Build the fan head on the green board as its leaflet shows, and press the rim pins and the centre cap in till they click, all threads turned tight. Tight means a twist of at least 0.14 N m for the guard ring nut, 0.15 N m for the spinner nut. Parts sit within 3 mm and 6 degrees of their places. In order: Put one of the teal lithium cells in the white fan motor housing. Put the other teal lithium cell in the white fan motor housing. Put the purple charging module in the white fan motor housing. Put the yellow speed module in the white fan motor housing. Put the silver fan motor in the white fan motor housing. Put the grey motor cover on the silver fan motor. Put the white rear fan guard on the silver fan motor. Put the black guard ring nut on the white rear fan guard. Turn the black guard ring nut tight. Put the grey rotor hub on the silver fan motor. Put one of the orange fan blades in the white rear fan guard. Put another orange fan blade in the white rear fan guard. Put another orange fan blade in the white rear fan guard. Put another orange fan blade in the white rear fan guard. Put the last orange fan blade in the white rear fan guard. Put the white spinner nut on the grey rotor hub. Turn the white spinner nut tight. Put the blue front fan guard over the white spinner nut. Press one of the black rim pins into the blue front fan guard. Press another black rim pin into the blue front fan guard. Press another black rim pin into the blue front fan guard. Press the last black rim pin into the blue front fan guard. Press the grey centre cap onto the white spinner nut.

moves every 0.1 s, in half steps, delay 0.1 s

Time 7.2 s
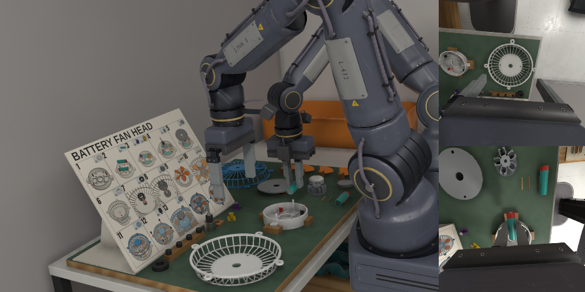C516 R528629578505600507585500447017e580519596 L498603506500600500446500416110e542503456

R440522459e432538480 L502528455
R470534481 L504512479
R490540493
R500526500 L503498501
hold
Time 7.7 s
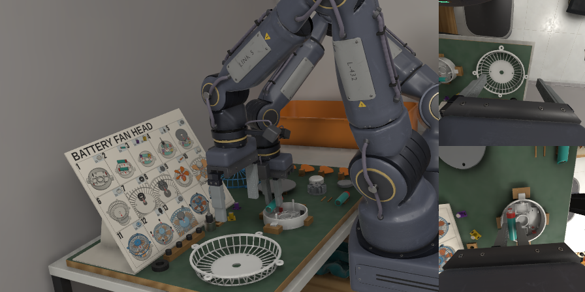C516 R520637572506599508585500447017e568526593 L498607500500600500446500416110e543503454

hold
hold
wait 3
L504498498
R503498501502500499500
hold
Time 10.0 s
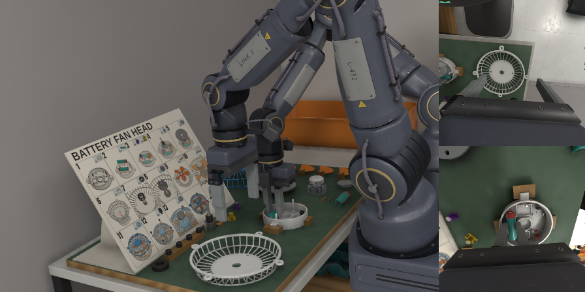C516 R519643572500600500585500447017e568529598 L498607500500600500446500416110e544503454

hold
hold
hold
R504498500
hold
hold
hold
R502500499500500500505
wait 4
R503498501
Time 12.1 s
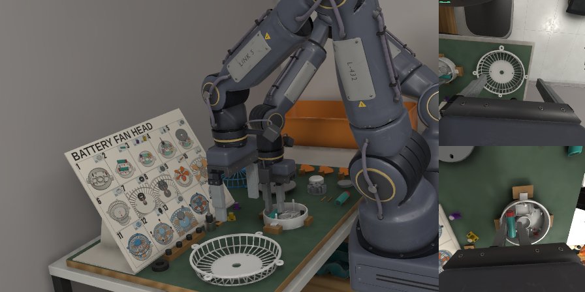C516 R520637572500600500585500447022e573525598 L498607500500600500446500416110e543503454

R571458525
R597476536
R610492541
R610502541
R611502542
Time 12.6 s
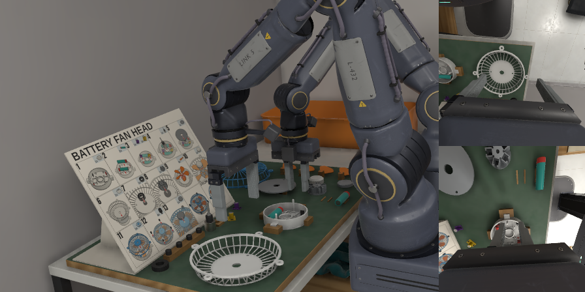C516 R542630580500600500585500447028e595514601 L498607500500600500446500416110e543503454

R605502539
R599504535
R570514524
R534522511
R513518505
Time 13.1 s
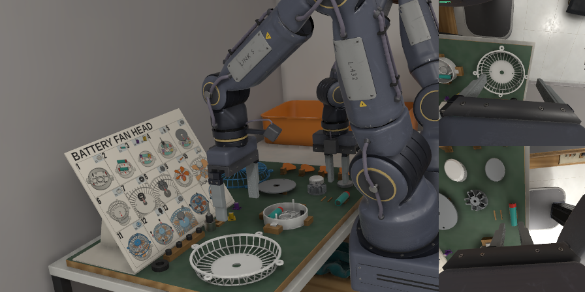C516 R565633588500600500585500447028e608511601 L498607500500600500446500416110e543503454

hold
hold
hold
hold
hold
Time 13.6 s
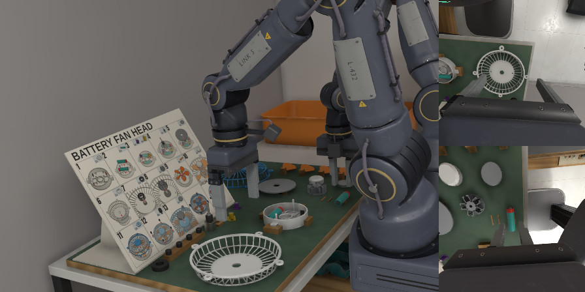C516 R566634589500600500585500447028e608511601 L498607500500600500446500416110e543503454

R499500498
hold
hold
hold
R501524502501502502500
R501546502
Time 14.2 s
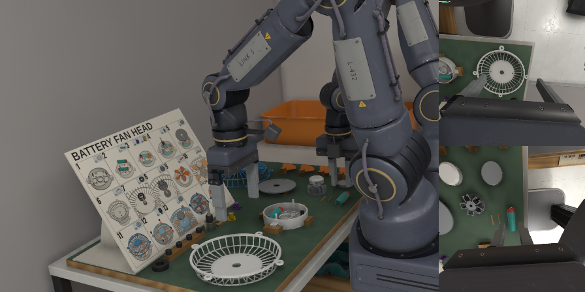C516 R565636589500600500584500446028e606512602 L498607500500600500446500416110e543503454

R503548501
R502532499
R502514499500500500500
R502504499
hold
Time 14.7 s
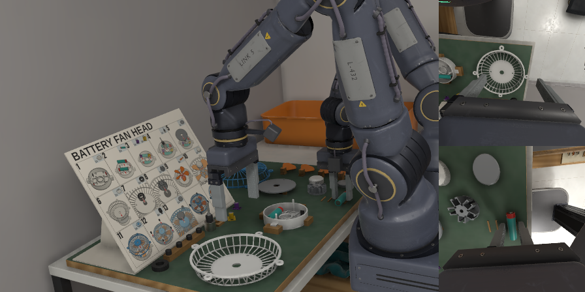C516 R565644589500600500584500446028e598516605 L498607500500600500446500416110e543503454

R502498499500500500497
hold
hold
R502500499
R502500499500500500497
hold
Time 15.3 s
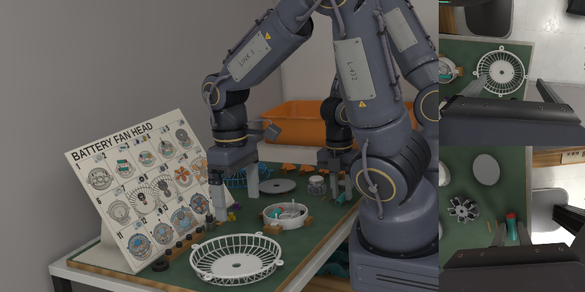C516 R565644589500600500584500446022e598516605 L498607500500600500446500416110e543503454

R502498499500500500497
hold
R502500499500500500497
hold
R502500499500500500497
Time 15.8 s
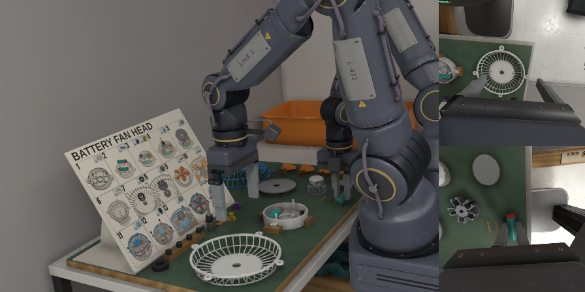C516 R565644589500600500584500446017e598516605 L498607500500600500446500416110e543503454

hold
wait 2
R499476498500506500500
R496452495500516500500
R483446486501548502500
R472458475498580501500
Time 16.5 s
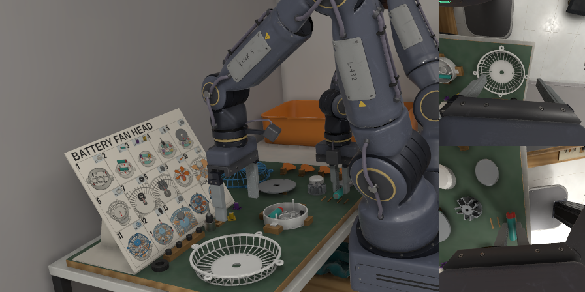C516 R564636588500600500575500433017e604512601 L498607500500600500446500416110e543503454

R463472471496600502500
R463486471496604500500
R462494469496606500500
R462496469496608500500
R463496471495608498500
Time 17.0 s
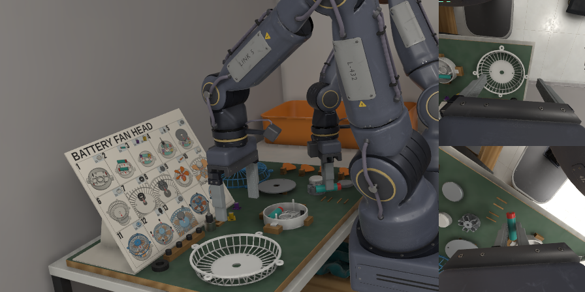C516 R553632580498600497488497401017e597509593 L498607500500600500446500416110e543503454

R462496469495608498500e466498473
R462496469495610498500
R462496469495608498500
R462496469494608496500
R462496469492610497500
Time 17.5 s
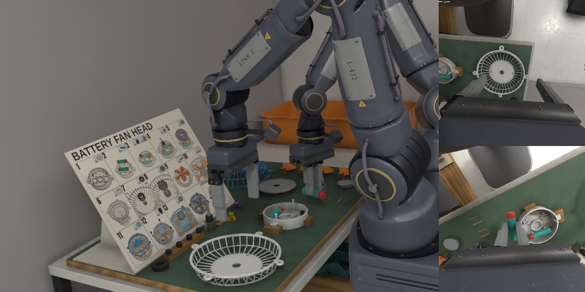C516 R543632572497600495410495456017e588509584 L498607500500600500446500416110e543503454

R463496471492610497500
R463496471493608494500
R465502472493598494500
R472510475494584496500
R485524485497552497500
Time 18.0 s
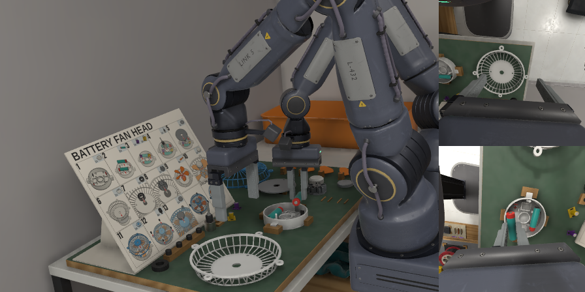C516 R533632565495600492411499545017e580509572 L498607500500600500446500416110e543503454

R495532494497522499500
R499524498498506501500
hold
hold
hold
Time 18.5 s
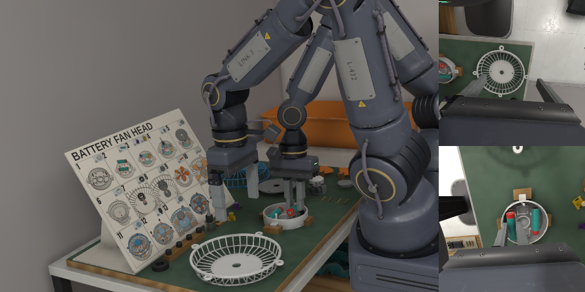C516 R532637564495599491416500554017e576512571 L498607500500600500446500416110e543503454

R503498501
hold
hold
R503498501
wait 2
R504508500
R504516500502500499500
R503514503
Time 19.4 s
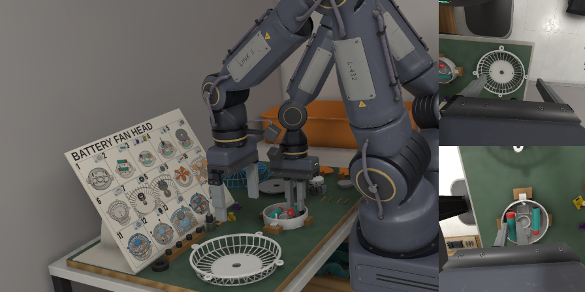C516 R532639564495600492416500554017e574513571 L498607500500600500446500416110e543503454

R502504504
R503502503
R505502502
R504504500505498498500
R503506501510498493500
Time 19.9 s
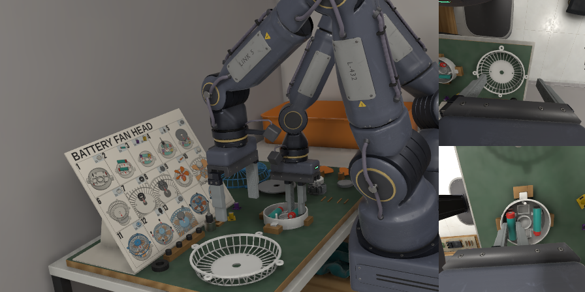C516 R532640564496600493415500553017e573513569 L498607500500600500446500416110e543503454

R502508499512500492500
R500510500510500493500
R502508499507500497500
R502506499
hold
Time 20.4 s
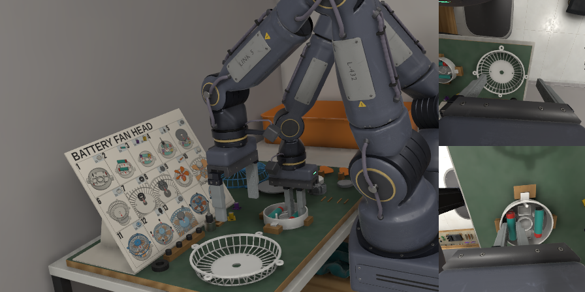C516 R532643564501600501415500553017e569515562 L498607500500600500446500416110e543503454

hold
hold
R502498499500500500505
hold
hold
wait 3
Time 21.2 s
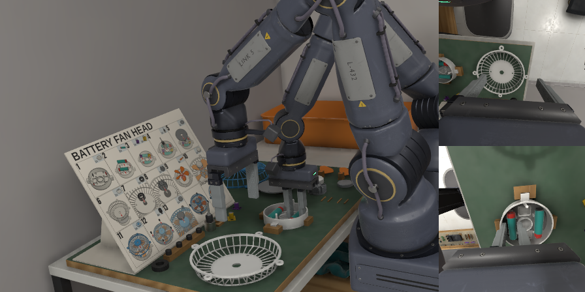C516 R532643564501600501415500553022e569515562 L498607500500600500446500416110e543503454

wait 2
R503492501
R501482502
R501464502
R494450505500500500503
R472448526500502500500e524486524
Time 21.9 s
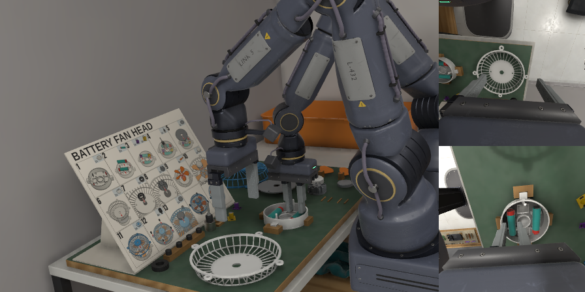C516 R531636565501600501415500553022e574512562 L498607500500600500446500416110e543503454

R447456548
R426476566498504501500
R416492572
R415502575500504500500
R415502575501504502500
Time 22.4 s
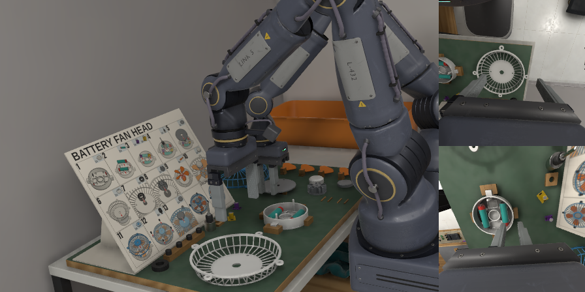C516 R512630581501600500417501556025e568517572 L498607500500600500446500416110e543503454

R418502572501504502500
R426504566
R450514544501502502500
R475522522
R492516508
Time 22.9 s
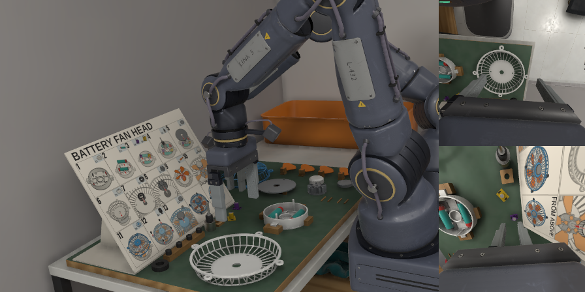C516 R496633595501600500418500558025e558529578 L498607500500600500446500416110e544503454

R499506503
hold
hold
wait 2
R503522501500502500500
R504544500
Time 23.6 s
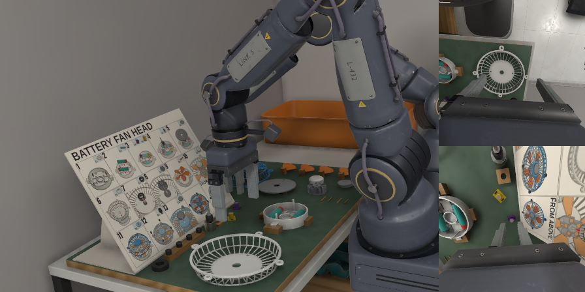C516 R496635595500600500418500558025e557530578 L498607500500600500446500416110e544503454

R504546500
R502530499
R502516499
hold
hold
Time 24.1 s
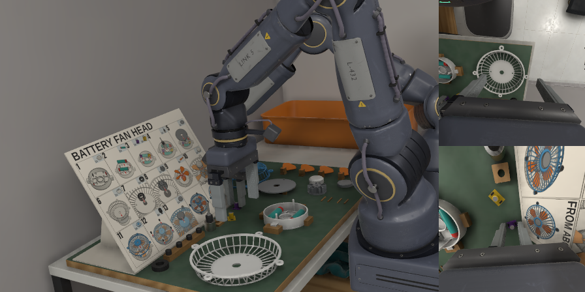C516 R496644595500600500419500558025e554534578 L498607500500600500446500416110e544503454

R503498501500500500475
hold
hold
hold
hold
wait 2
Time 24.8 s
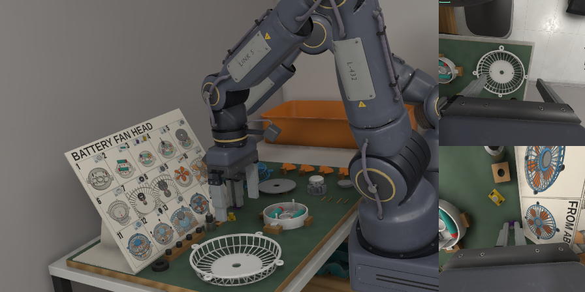C516 R496644595500600500419500558010e554534579 L498607500500600500446500416110e544503454

hold
R505472496498500501500
R511448486497502503500
R534444459497506508500
R557460431495510513500
R570474412493512518500
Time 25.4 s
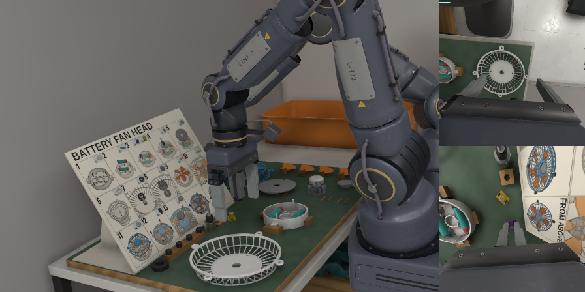C516 R501635590496600499421498561010e563523575 L498607500500600500446500416110e544503454

R577484407491512519500
R576490409490512517500
R571494414489510516500
R558508433492508512500
R538524457495506509500
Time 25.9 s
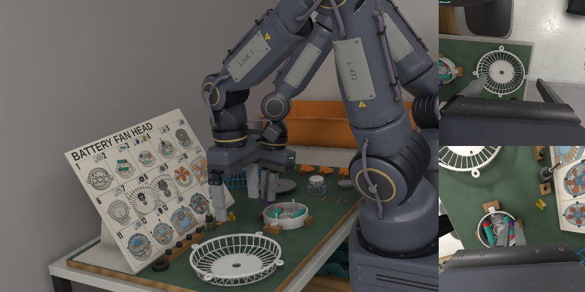C516 R519632566479597492428490569010e577511569 L498607500500600500446500416110e543503454

R519536478
R508538492
R502522499
hold
hold
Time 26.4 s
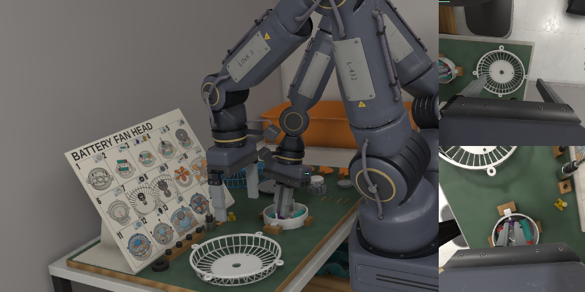C516 R522639562477597491430489571010e573513569 L498607500500600500446500416110e543503454

hold
R500506500
R500510500
R502510499
R502508499
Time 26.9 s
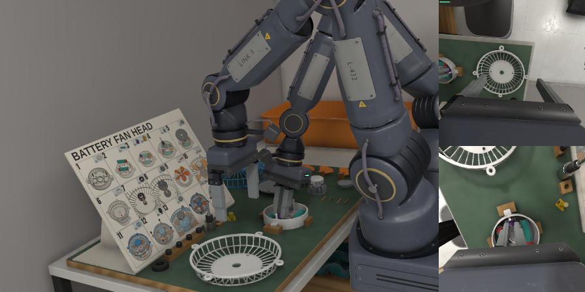C516 R522641562476597491430489571010e571514569 L498607500500600500446500416110e543503454

R503504501
R505500502
R507498501
R507498501
R505500502503500492500
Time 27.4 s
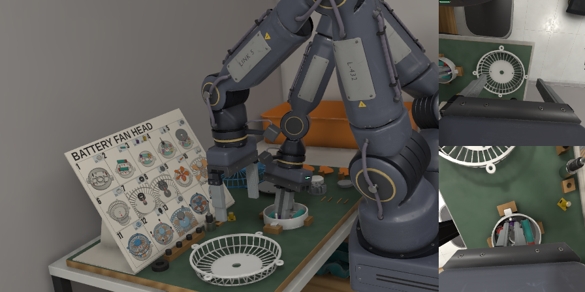C516 R522641562476597491430489571010e571514569 L498607500500600500446500416110e543503454

R504500500506500484500
R504502498508498479500e481508462
R502502499509500476500
R502504499509500476500
R502504499508500479500
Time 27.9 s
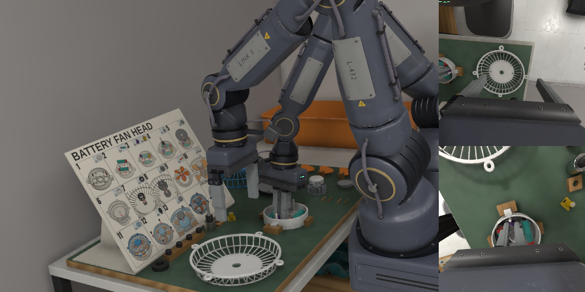C516 R522642562492600497429496570010e567517560 L498607500500600500446500416110e543503455

R502502499505500487500
R502502499
R502502499
hold
R500500500
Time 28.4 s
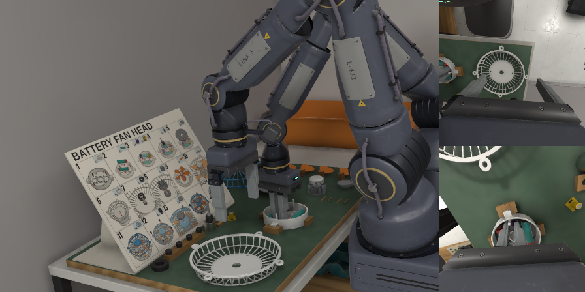C516 R522643562500600501428500570010e565518557 L498607500500600500446500416110e543503455

hold
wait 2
R502498499500500500510
R502498499500500500506
hold
hold
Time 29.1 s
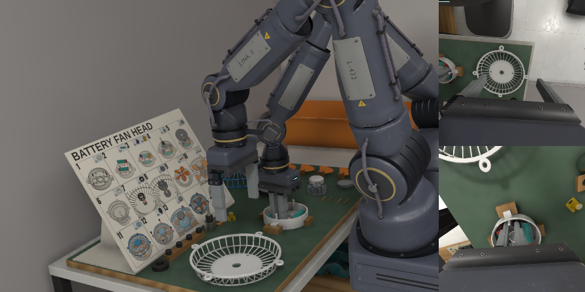C516 R522643562500600500428500570020e564519557 L498607500500600500446500416110e543503455

hold
hold
hold
hold
R503472501
R497446503500504500508
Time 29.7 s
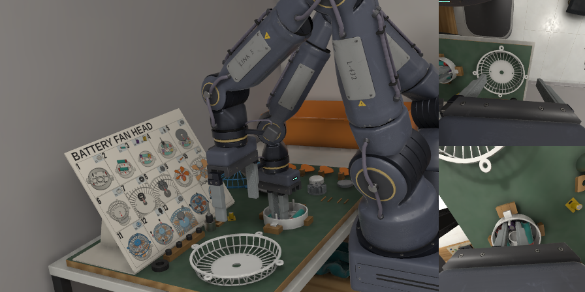C516 R522642562501600500428500570016e566518557 L498607500500600500446500416110e543503455

R475434518500520500500
R446442535500538500500
R419462549500556500500
R404484556500568500500e450544507
R403500558501570502500
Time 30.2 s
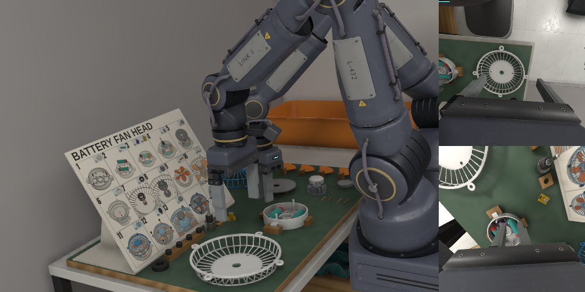C516 R508629570501600500454500589024e563520557 L498607500500600500446500416110e543503455

R414508554501562502500
R445520533501540502500
R474530516499520503500
R494522505
hold
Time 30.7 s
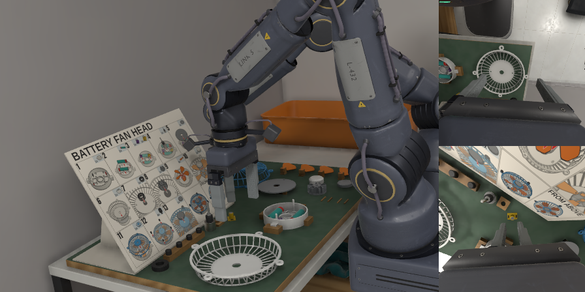C516 R492634579500600500492500600024e554530559 L498607500500600500446500416110e544503454

R502500499
hold
R503504501
R503522501500502500500
R502542499502504499500
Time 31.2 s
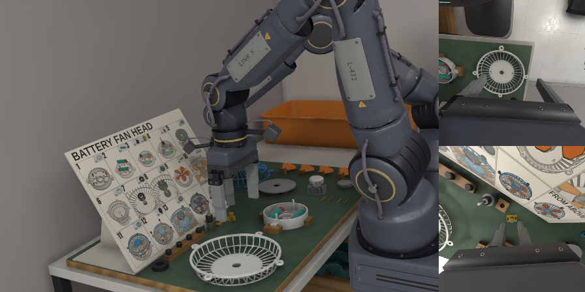C516 R492636579500600500492500600024e553531559 L498607500500600500446500416110e544503454

R502544499
R502532499
R503516501
hold
hold
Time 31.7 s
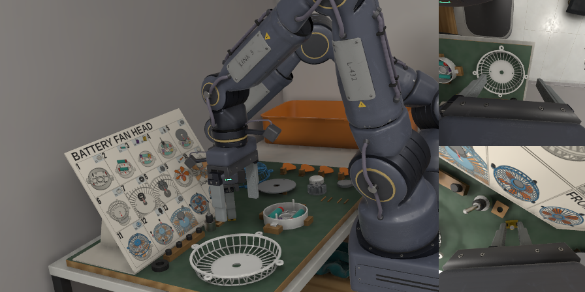C516 R492644579500600500493500600024e550536559 L498607500500600500446500416110e544503454

R502498499498500501476
hold
R503498501
hold
hold
hold
